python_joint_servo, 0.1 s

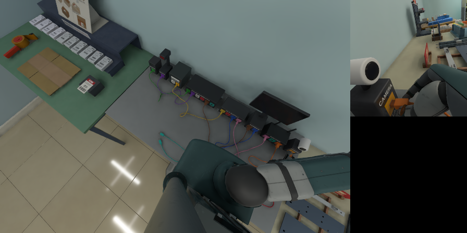R joints 50 74 115 -69 69, 421 -372 42, 80 -8 -59, -14 -99 -6, 2, tips 12 35 124, 16 59 126, 7 45 63. Torso joints 778. Base. Head 31 69. Camera -12 202 903, 31 19 -93, 52 -85 0
arm.servo_j([0.871, 1.297, 2.009, -1.202, 1.199])
arm.gripper.move(0.002)
arm.move_thumb(0.012, 0.035, 0.124)
arm.move_index(0.016, 0.059, 0.126)
arm.move_middle(0.007, 0.045, 0.063)
torso.move(0.778)
base.move(0.000, 0.000, 0.000)
head.move(0.547, 1.200)

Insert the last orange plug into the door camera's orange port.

arm.servo_j([0.866, 1.297, 2.001, -1.194, 1.197])
arm.gripper.move(0.000)
arm.move_thumb(0.015, 0.052, 0.119)
arm.move_index(0.019, 0.040, 0.119)
